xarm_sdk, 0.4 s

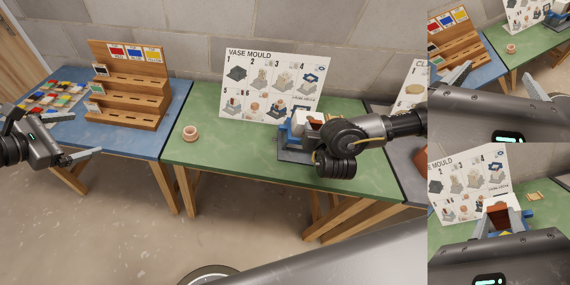R 491 -467 168, 87 -40 -30, -42 -91 -1, 39. L 530 226 278, 60 -62 -51, -80 -48 -36, 110. Base. Camera 124 -19 651, 61 -15 -77, -24 -97 0
right.set_servo_cartesian([490.8, -467.0, 168.1, -178.4, -72.8, -26.5])
right.set_gripper_position(301)
left.set_servo_cartesian([530.0, 225.8, 278.1, -144.7, -51.2, -88.2])
left.set_gripper_position(850)
base.move(0.0, 0.0, 0.0)

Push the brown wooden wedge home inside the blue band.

right.set_servo_cartesian([495.3, -469.9, 133.3, -180.2, -72.9, -24.9])
right.set_gripper_position(0)
left.set_servo_cartesian([530.3, 225.8, 277.8, -144.8, -51.2, -88.1])
